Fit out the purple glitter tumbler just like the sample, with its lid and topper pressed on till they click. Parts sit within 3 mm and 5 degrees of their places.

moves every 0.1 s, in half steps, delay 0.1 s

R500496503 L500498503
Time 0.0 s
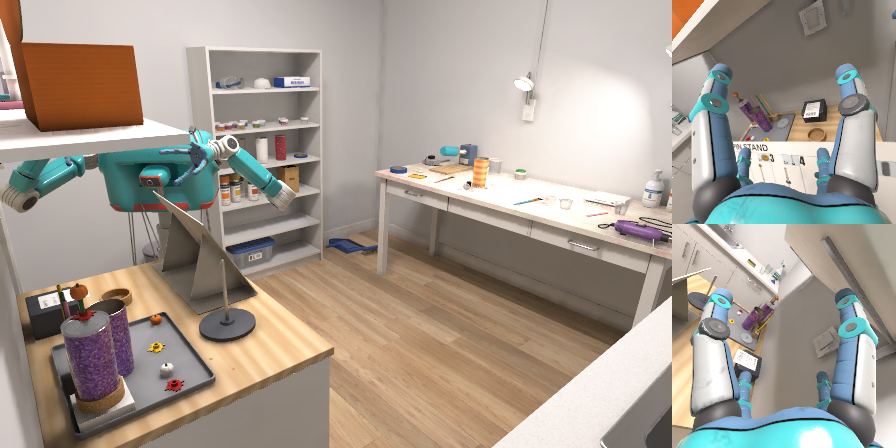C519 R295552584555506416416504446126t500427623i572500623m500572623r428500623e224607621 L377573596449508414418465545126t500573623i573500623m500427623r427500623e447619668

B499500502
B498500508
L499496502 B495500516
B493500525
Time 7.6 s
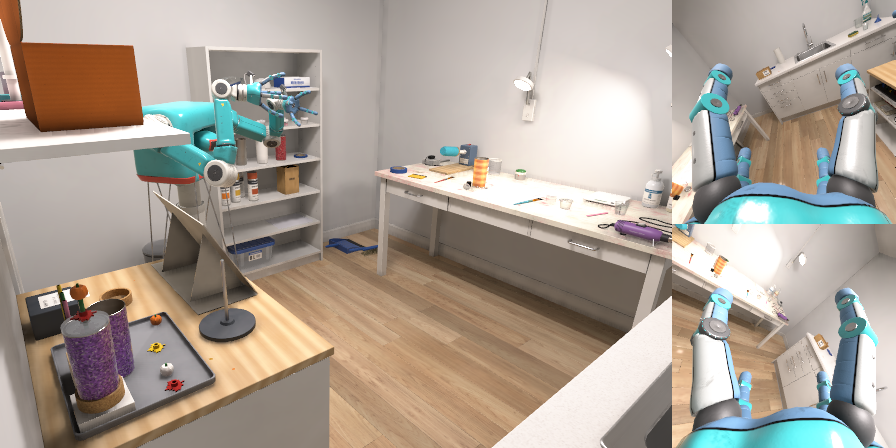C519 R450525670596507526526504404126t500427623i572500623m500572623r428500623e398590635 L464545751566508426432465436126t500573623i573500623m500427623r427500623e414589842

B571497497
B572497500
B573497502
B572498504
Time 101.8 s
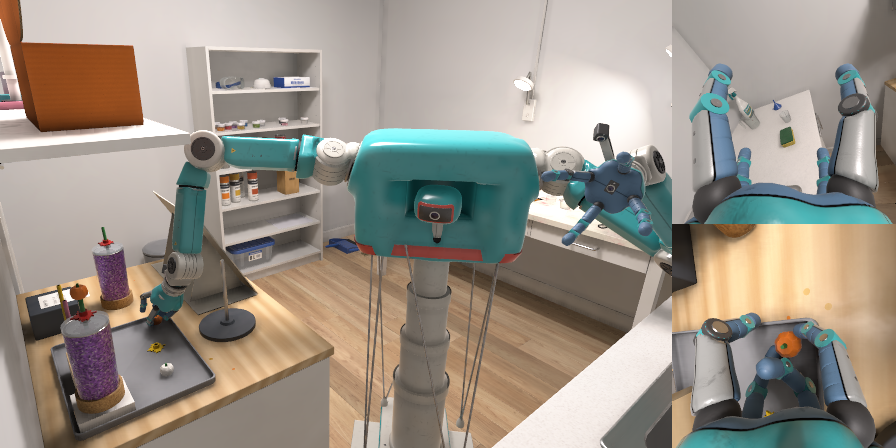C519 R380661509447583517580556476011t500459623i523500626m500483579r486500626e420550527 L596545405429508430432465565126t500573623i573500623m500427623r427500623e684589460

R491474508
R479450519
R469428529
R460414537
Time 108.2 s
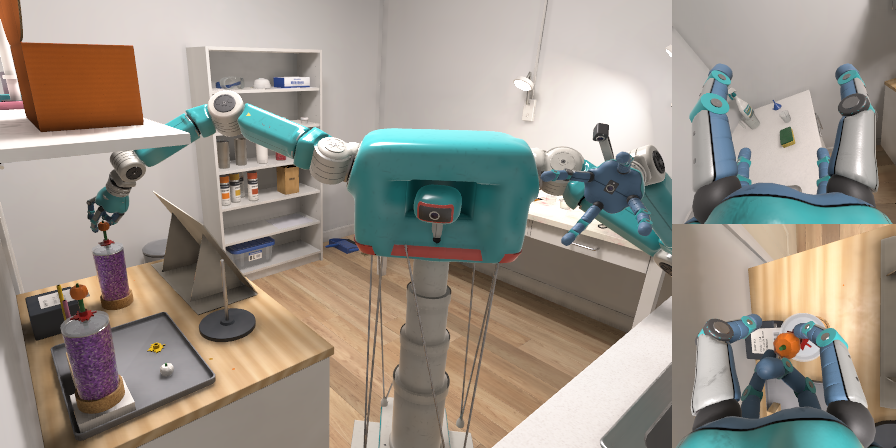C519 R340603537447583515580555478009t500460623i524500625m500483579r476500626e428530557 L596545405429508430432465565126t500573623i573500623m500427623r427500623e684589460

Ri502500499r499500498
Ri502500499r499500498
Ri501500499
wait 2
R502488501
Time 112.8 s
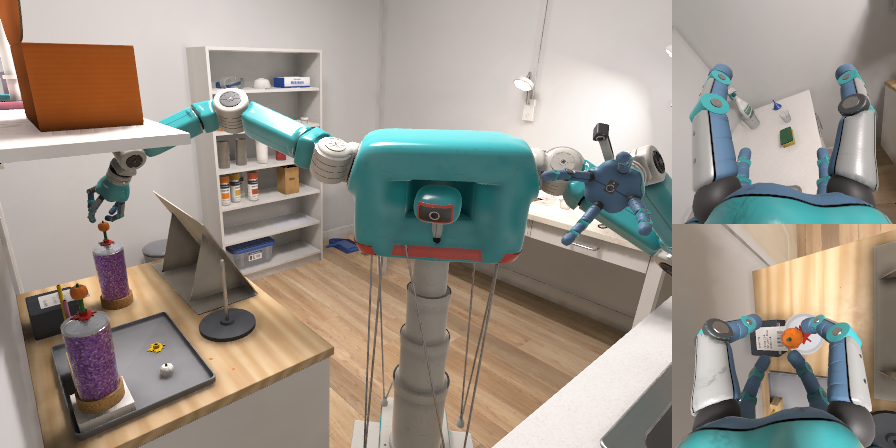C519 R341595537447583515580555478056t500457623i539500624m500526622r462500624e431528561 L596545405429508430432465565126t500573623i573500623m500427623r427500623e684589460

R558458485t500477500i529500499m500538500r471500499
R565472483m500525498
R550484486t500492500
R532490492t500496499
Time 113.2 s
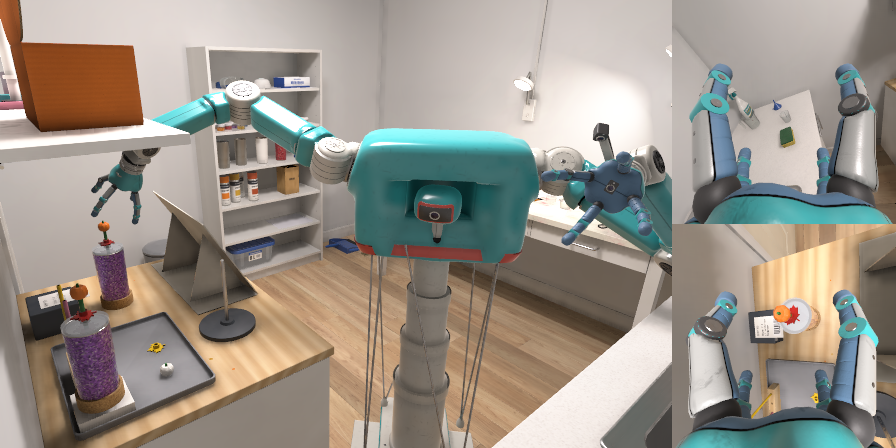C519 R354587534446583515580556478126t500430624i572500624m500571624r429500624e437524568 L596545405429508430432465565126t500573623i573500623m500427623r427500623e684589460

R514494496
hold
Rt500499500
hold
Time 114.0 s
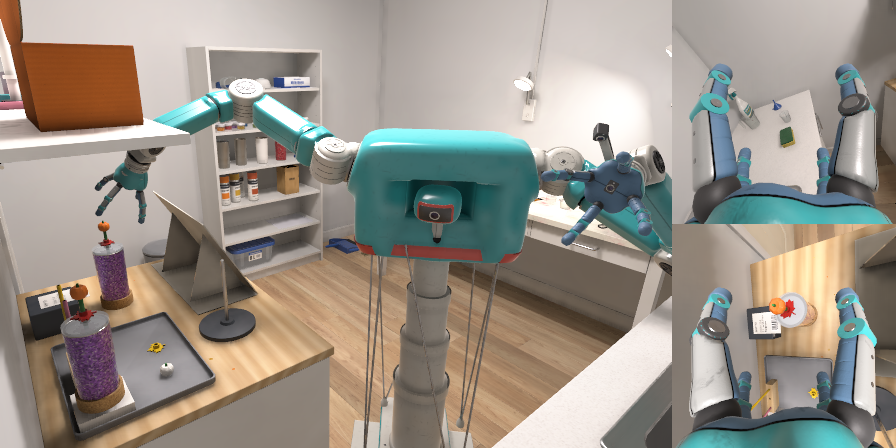C519 R356586533447583515580556478126t500427623i573500623m500572623r427500623e438522570 L596545405429508430432465565126t500573623i573500623m500427623r427500623e684589460

hold
R502498501
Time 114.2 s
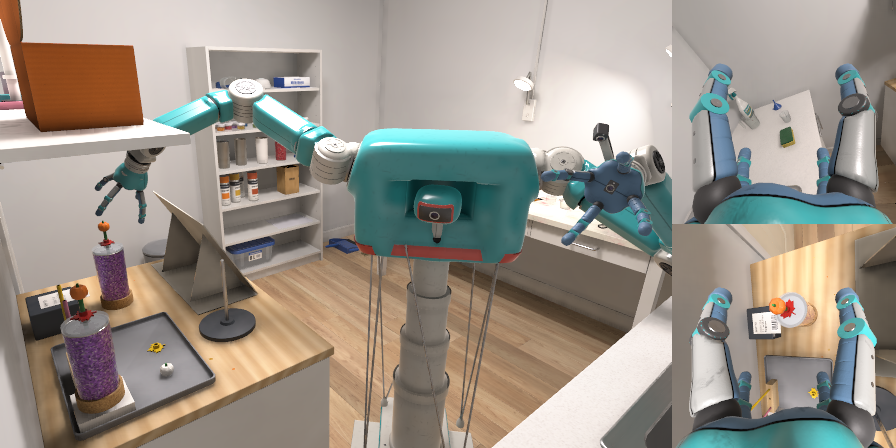C519 R356586533447583515580556478126t500427623i573500623m500572623r427500623e438522570 L596545405429508430432465565126t500573623i573500623m500427623r427500623e684589460

done
